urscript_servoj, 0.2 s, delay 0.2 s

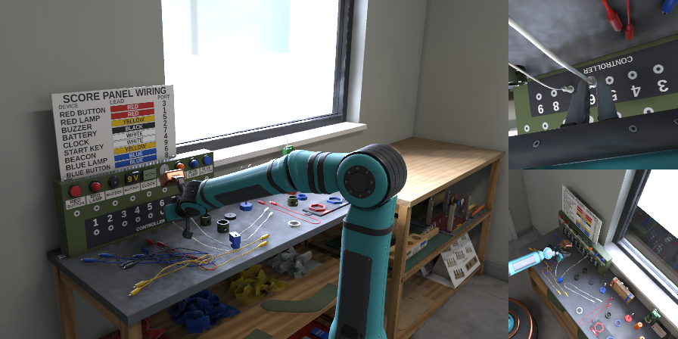R joints -14 -7 119 -46 19 55, 729 117 933, 81 -4 -58, 5 100 0, 11. Camera -524 739 1508, 76 -58 -28, -61 -80 1
servoj([-0.2524, -0.1135, 2.0836, -0.8076, 0.3384, 0.9560])
rq_move(230)

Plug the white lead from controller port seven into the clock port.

servoj([-0.1914, -0.0653, 1.9202, -0.1884, 0.3318, 0.2218])
rq_move(255)
